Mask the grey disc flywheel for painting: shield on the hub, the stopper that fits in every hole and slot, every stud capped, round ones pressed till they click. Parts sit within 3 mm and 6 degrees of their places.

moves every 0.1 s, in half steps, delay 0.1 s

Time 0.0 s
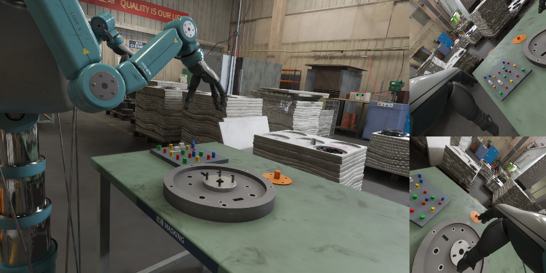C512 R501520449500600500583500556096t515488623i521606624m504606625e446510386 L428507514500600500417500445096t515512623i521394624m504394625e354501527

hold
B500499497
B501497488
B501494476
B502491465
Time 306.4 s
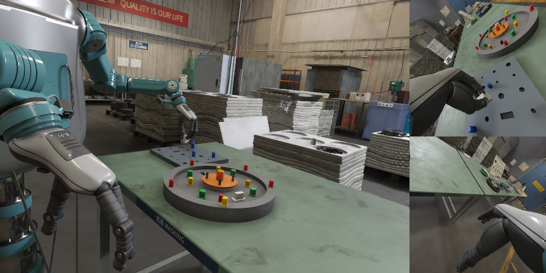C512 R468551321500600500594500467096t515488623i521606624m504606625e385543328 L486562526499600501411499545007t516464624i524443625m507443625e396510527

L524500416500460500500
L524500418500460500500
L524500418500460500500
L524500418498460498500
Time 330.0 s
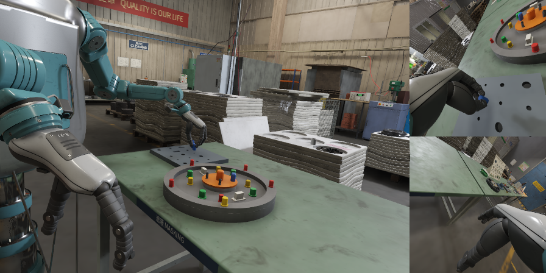C512 R468551321500600500594500467096t515488623i521606624m504606625e385543328 L496565515500600500401500512007t516465624i524443625m506444625e400515524

L526448415500508500500
L532464400500508500500t501489497
L533478394500508500500t501488496i499507497
L534488392500508500500t501486495i498508497m500506497
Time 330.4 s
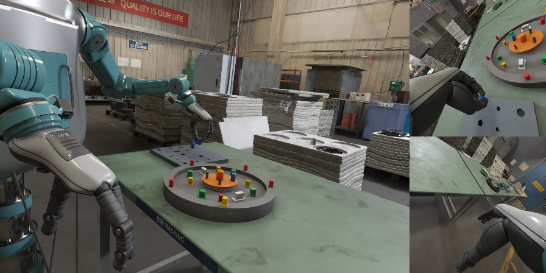C512 R468551321500600500594500467096t515488623i521606624m504606625e385543328 L502556497500600501402500518006t516465624i524443625m506445625e408514525

L534494390498510500500
L534498390498510500500e576518470
L534500390498508500500e574528457
L534500390498508500500e573534445
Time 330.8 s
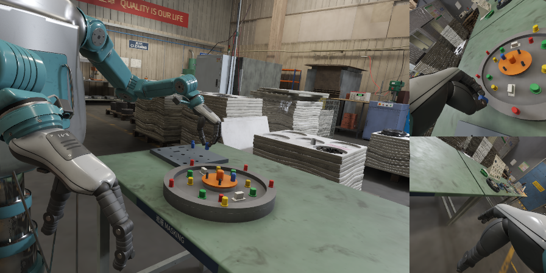C512 R468551322500600500594500467096t515488623i521606624m504606625e385543328 L509555475500600500403500524006t516465624i523443625m506445625e424516522

L534500392500508500500e569536435
L531500398500508498500
L528504419
L525510450
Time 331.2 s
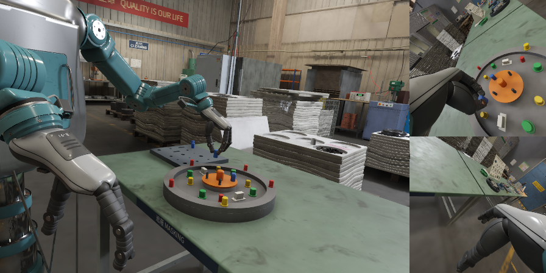C512 R468551321500600500594500467096t515488623i521606624m504606625e385543328 L516555453500600501404500529006t516465624i523443625m506445625e438523509

L517512477
L507508493
L502502498
hold
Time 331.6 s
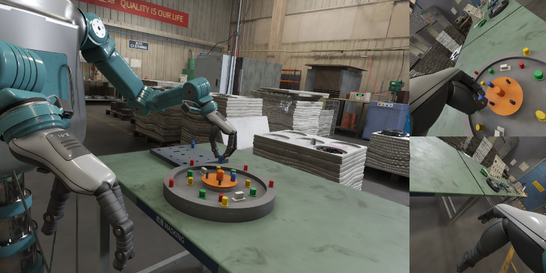C512 R468551322500600500594500467096t515488623i521606624m504606625e385543328 L519557449500600500404500529006t516465624i523443625m506445625e442525503

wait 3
Lt500487496
hold
hold
L498512500
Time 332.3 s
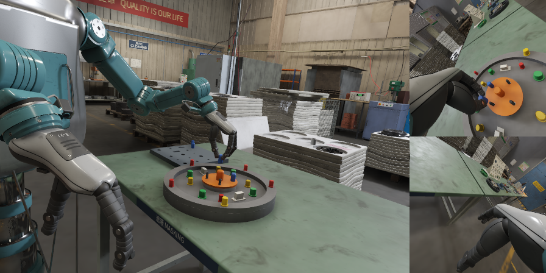C512 R468551321500600500594500467096t515488623i521606624m504606625e385543328 L519557448500600500404500529006t515465624i523443625m506445625e442525503

L496524499
L498526500
L504520501
L509516503
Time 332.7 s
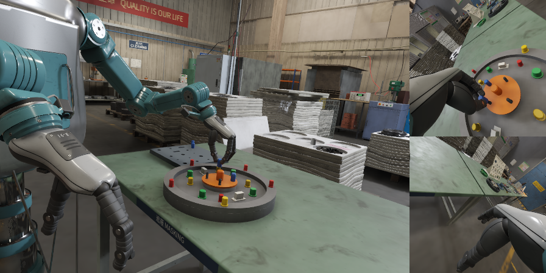C512 R468551321500600500594500467096t515488623i521606624m504606625e385543328 L518561449500600500404500529006t515465624i523443625m506445625e441526503

L510512500
L506510501
L500508500
hold
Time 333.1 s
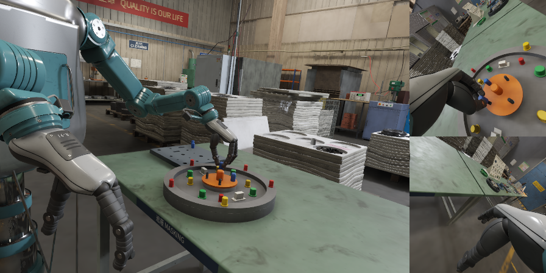C512 R468551321500600500594500467096t515488623i521606624m504606625e385543328 L520563449500600500404500529006t515465624i523443625m506445625e441527502

hold
hold
L500510500t500493498i499504499m500503499
L500518500t500499500i500501500m500501500
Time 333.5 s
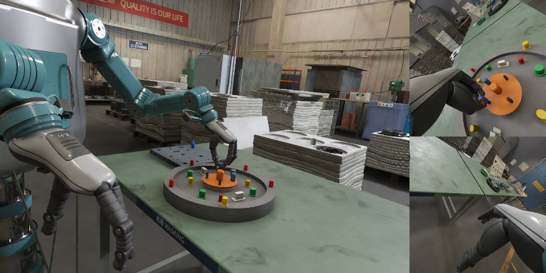C512 R468551321500600500594500467096t515488623i521606624m504606625e385543328 L520564449501600500404500529006t515465624i523443625m506445625e441527502

L498518500t500501500i500499500m500499500
Lt500502500i500498500m500498500
L500504500t500502500i500498500m500498500
L500500500t500502500i500497500m500497500
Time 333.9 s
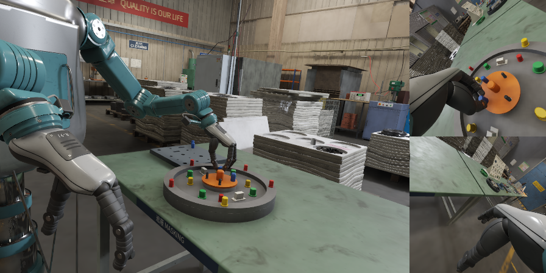C512 R468551321500600500594500467096t515488623i521606624m504606625e385543328 L519567449500600500404500529011t515467624i524441626m506443625e440528502

L500496500t500506500i500492500m500491500
L502488500t500505500i500493500
L506480499
L510476497
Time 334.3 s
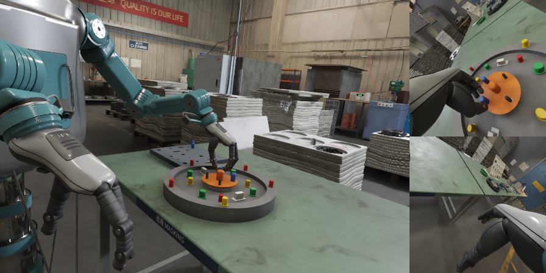C512 R468551321500600500594500467096t515488623i521606624m504606625e385543328 L520565449501600500404500529023t515472624i524434626m506435625e440528502

L519484493
L527496490
L521510493
L508524499
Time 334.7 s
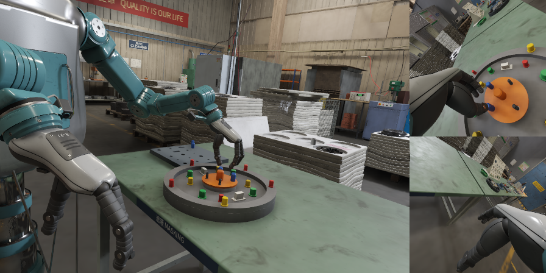C512 R468551321500600500594500467096t515488623i521606624m504606625e385543328 L524563447500600500404500529025t515473624i524433626m506433625e444527500

L500532502
L498540502
L498542502
hold
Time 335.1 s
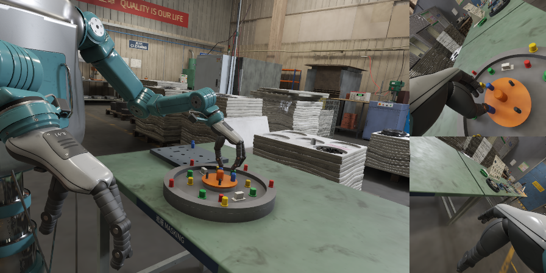C512 R468551321500600500594500467096t515488623i521606624m504606625e385543328 L525564447501600499404501529026t515474624i524433626m506433625e444527498

hold
Lt500498501
hold
L496530503
L496512503
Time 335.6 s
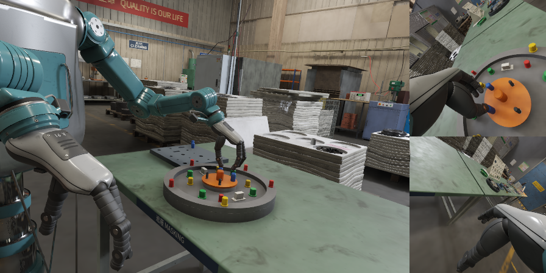C512 R468551321500600500594500467096t515488623i521606624m504606625e385543328 L525564447500600500404500529026t515474624i524433626m506433625e445527498

L498496502
L498482502500500498500
L496472511
L490470530500498498500
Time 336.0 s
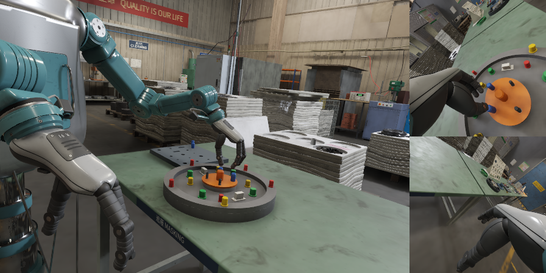C512 R468551321500600500594500467096t515488623i521606624m504606625e385543328 L524562447499600500404499529024t515472625i524433626m506433625e445527499

L483480559500492498500t500501500
L474490585500486500500
L469498602500480500500
L468500608500480500500
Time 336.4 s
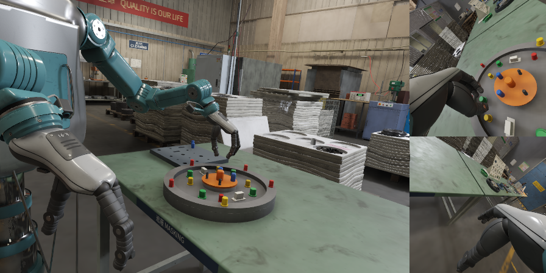C512 R468551322500600500594500467096t515488623i521606624m504606625e385543328 L520558461500600500402500522025t515473625i524433626m506433625e440523507

L468500608500480500500
L468500608500480500500
L468502610500478502500
L468502610500478502500
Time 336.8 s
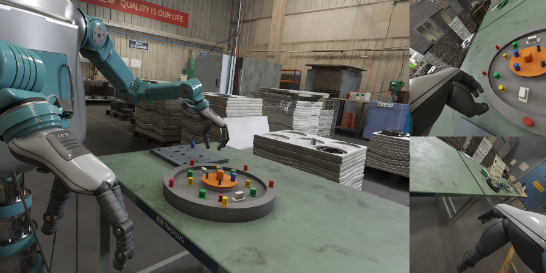C512 R468551321500600500594500467096t515488623i521606624m504606625e385543328 L513558483501600499400501508025t515473625i524433626m506433625e427517520

L468502610502478502500
L468500608502480500500
L468500608502480500500
L468502610500480500500
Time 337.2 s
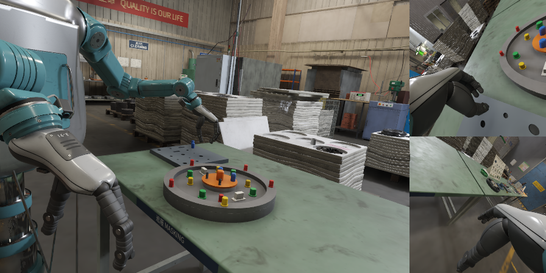C512 R468551321500600500594500467096t515488623i521606624m504606625e385543328 L507558506500600500400500493025t515473625i524433626m506433625e414514525

L468502610500478502500
L466502608502478502500
L468504608502480500500
L468510608502480500500
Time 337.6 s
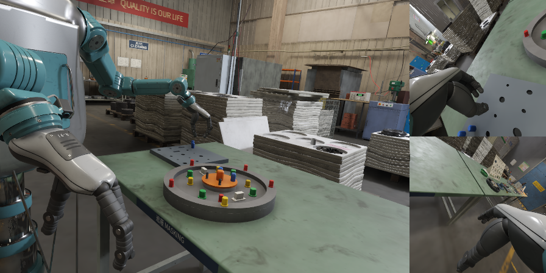C512 R468551321500600500594500467096t515488623i521606624m504606625e385543328 L500558529500600500403500478025t515473625i524433626m506433625e404513526

L470524599500482500500
L474542585500488500500
L481550560
L490546530
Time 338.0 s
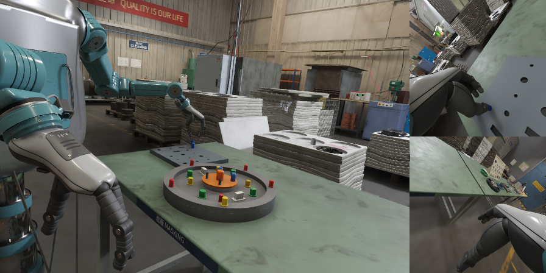C512 R468551321500600500594500467096t515488623i521606624m504606625e385543328 L494564548500600499405500468025t515473625i524433626m506433625e400514525

L497532509
L500516502
hold
hold
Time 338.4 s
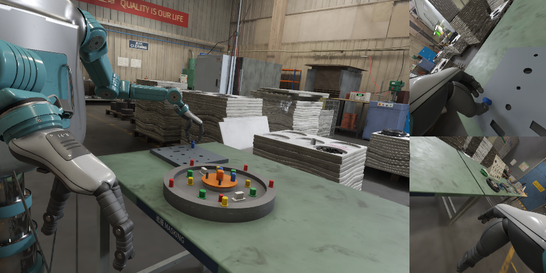C512 R468551321500600500594500467096t515488623i521606624m504606625e385543328 L493570550500600500405500468025t515473625i524433626m506433625e401515524

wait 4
L500508498
L500518498
L500522500
L500520500
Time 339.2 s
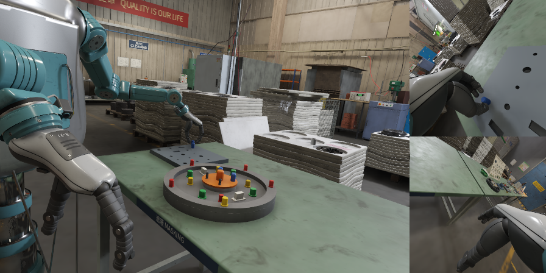C512 R468551321500600500594500467096t515488623i521606624m504606625e385543328 L493572550500600500405500468025t515473625i524433626m506433625e401516524

L502512500
hold
hold
hold
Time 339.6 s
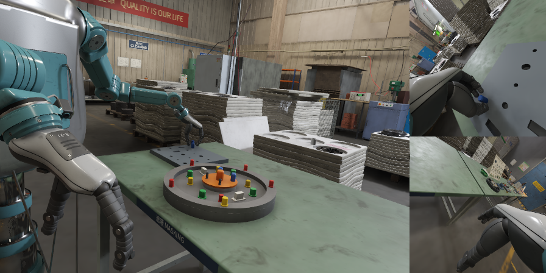C512 R468551321500600500594500467096t515488623i521606624m504606625e385543328 L493574550500600500405500468025t515473625i524433626m506433625e401517523

Lt500494500i500506500m500505500
hold
Lt500494500i500506500m500505500
Lt500494500i500506500m500505500
Lt500494500i500506500m500505500
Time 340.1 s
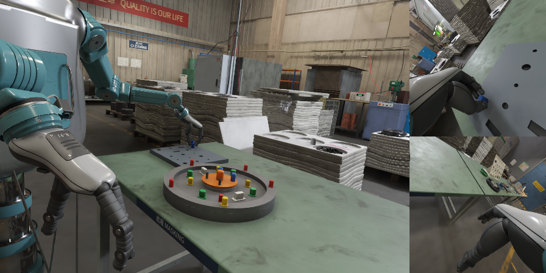C512 R468551321500600500594500467096t515488623i521606624m504606625e385543328 L493574550500600500405500468013t515467625i524440626m506439625e401517523

Lt500494500i500506500m500505500
Lt500499499i500501499
Lt501492497i499504498m500503498
Lt501486495i498507497m500505497
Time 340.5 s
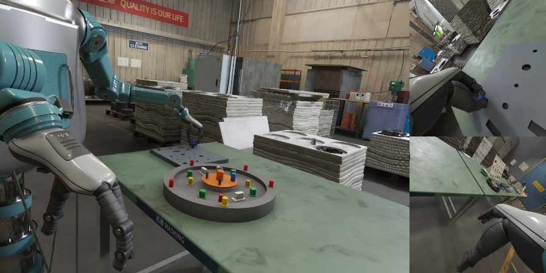C512 R468551321500600500594500467096t515488623i521606624m504606625e385543328 L493574550500600500405500468009t515466625i524443626m506442626e401517523

Lt502484495m500505497
L498492500t501487496m500504498
L500478500t501488496
L501462496
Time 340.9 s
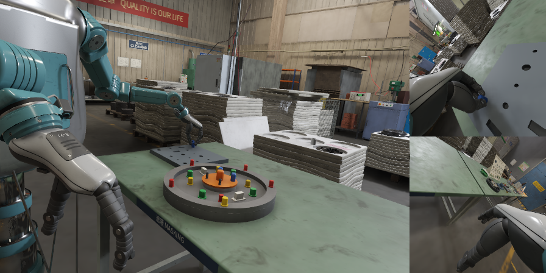C512 R468551321500600500594500467096t515488623i521606624m504606625e385543328 L493573550500600500405500467006t515464624i524443626m507442625e401516524

L502450490500502500500
L504442471500508502500
L510440444500516500500
L514448421500522500500
